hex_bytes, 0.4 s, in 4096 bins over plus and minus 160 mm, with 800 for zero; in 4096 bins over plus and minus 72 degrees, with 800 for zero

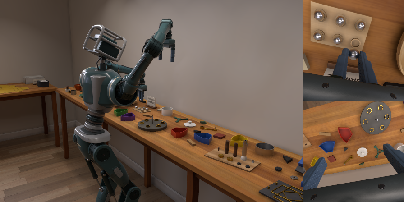R 91 181 1739, 0 100 0, -58 0 81, 110. L -86 577 2322, 0 100 0, -58 0 81, 20. Base. Camera 1530, 0 25 97, 100 0 0

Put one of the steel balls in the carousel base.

800800800800800800000A0442D61C800800800FEF800800800
